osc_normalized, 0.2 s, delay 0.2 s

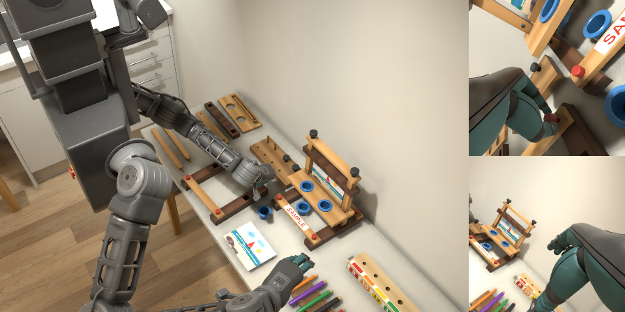R 236 -562 372, 39 14 -91, 86 30 41, 96, tips 15 -12 123, 21 106 124, 4 106 125, -13 107 122. L 489 -76 67, -2 40 -92, -100 0 3, 5, tips 15 -32 124, 16 -60 125, 6 -45 62, -10 -42 56. Base. Camera -114 -946 1366, 34 59 -73, 85 -53 -3

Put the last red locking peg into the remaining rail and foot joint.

[0.000, 0.000, 0.000, 0.000, 0.000, 0.000, -1.00, 0.000, 0.000, 0.000, 0.000, 0.000, 0.000, 0.000, 0.000, 0.000, 0.000, 0.000, 0.000, -0.001, 0.004, 0.000, 0.000, 0.000, 0.000, 1.00, -0.001, 0.020, 0.006, -0.005, -0.014, 0.006, 0.000, 0.000, 0.000, 0.000, 0.000, 0.000, 0.000, 0.000, 0.000]
